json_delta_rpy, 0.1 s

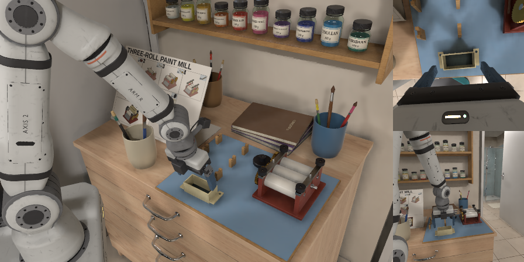R 445 75 80, 21 15 -97, 59 -81 0, 104. Camera 295 -613 722, 19 80 -57, 96 -27 -7

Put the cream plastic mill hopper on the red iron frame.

{"arm": {"position": {"x": 2.4, "y": 1.2, "z": -8.4}}}
